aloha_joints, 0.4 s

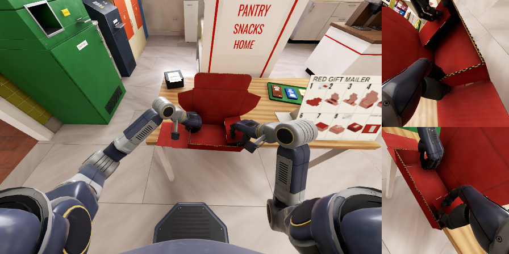R joints 55 24 -46 130 37 -104 -10, 395 -197 881, 6 -1 -100, 90 44 5, 16, tips 22 40 120, 23 64 123, 8 77 122, -10 40 60, -21 40 55. L joints 24 49 -64 90 58 -71 -36, 493 -10 818, 21 1 -98, -16 99 -2, 0, tips 14 -38 123, 20 -52 124, 4 -52 125, -12 -53 121, -28 -52 109. Torso joints 490. Base. Head 0 52. Camera 102 5 1345, 62 0 -79, 0 -100 0
[0.423, 0.858, -1.125, 1.579, 1.004, -1.244, -0.626, 0.00, 0.014, -0.038, 0.123, 0.020, -0.052, 0.124, 0.004, -0.052, 0.125, -0.012, -0.053, 0.121, -0.028, -0.052, 0.109, 0.963, 0.420, -0.805, 2.263, 0.645, -1.812, -0.169, 0.17, 0.022, 0.040, 0.120, 0.023, 0.064, 0.123, 0.008, 0.077, 0.122, -0.010, 0.040, 0.060, -0.021, 0.040, 0.055, 0.490, 0.000, 0.000, 0.000, -0.001, 0.908]

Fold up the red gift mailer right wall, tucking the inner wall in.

[0.419, 0.857, -1.131, 1.562, 0.997, -1.247, -0.626, 0.00, 0.016, -0.051, 0.120, 0.020, -0.047, 0.123, 0.004, -0.046, 0.123, -0.012, -0.052, 0.121, -0.028, -0.051, 0.109, 1.036, 0.415, -0.837, 2.208, 0.672, -1.815, -0.300, 0.58, 0.013, 0.006, 0.124, 0.023, 0.085, 0.125, 0.006, 0.081, 0.126, -0.010, 0.039, 0.064, -0.021, 0.039, 0.058, 0.488, 0.000, 0.000, 0.000, -0.004, 0.906]
